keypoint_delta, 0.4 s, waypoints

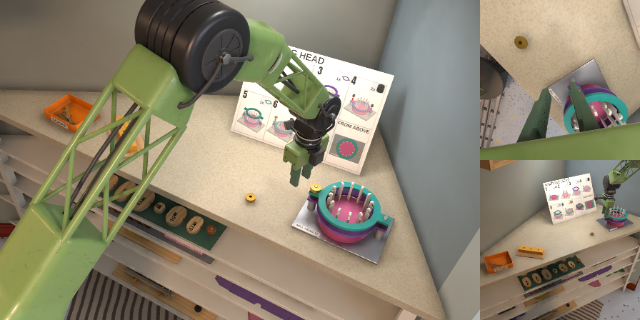R 200 894 851, 0 100 0, 74 0 67, 34. Camera 1004, 4 70 72, 100 -5 0

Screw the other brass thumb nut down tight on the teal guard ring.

R458500509531500482467500516
